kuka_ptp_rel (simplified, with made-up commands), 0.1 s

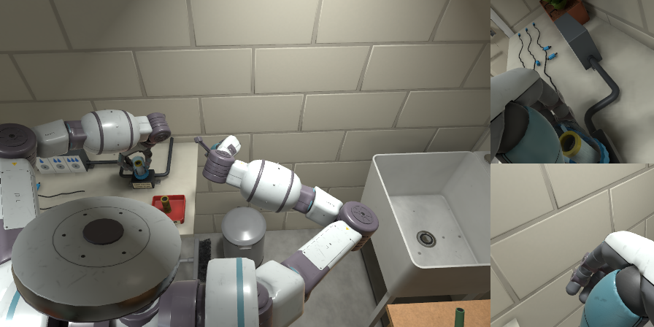R joints 81 49 -61 129 23 -92 130, 713 -133 249, 54 44 -72, 64 -77 1, 48, tips 21 23 153, 30 92 154, 6 92 154. L joints 122 27 -117 89 81 -100 149, 761 188 121, 0 0 -100, -1 -100 0, 41, tips 21 -27 153, 30 -91 154, 6 -87 153. Torso joints 491. Base. Camera -195 -202 1205, 66 -3 -75, -4 -100 0

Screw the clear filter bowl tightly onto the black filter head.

R: PTP_REL {A1 0.03, A2 -0.04, A3 -0.01, A4 0.05, A5 -0.02, A6 -0.09, A7 0.01}
R: GRIP(48.0)
L: PTP_REL {A1 0.62, A2 1.02, A3 -0.53, A4 2.59, A5 -3.03, A6 1.93, A7 -3.81}
L: GRIP(26.7)
